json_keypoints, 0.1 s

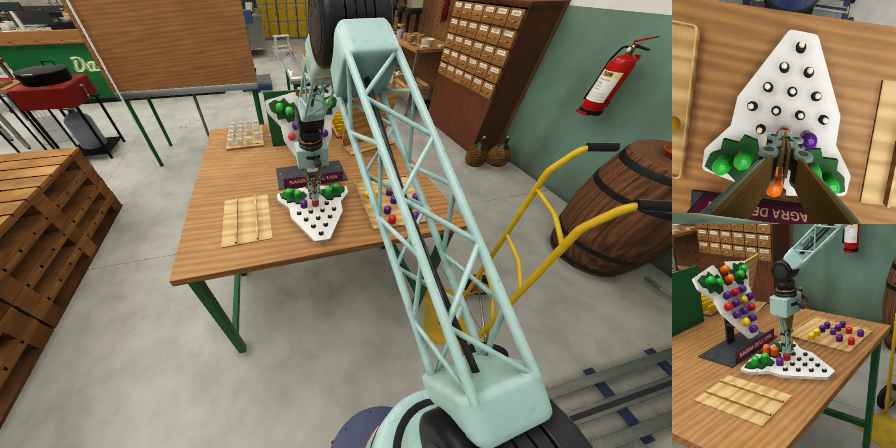R 948 74 894, 0 0 -100, 0 100 0, 0. Camera 59 191 1591, 69 -17 -70, -23 -97 0
{"arm": {"points": [948.0, 74.4, 1014.2, 948.0, 64.1, 894.2, 948.0, 84.1, 894.1]}}

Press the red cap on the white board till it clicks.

{"arm": {"points": [948.2, 74.3, 1001.1, 948.0, 64.1, 881.2, 948.0, 84.1, 881.1]}}
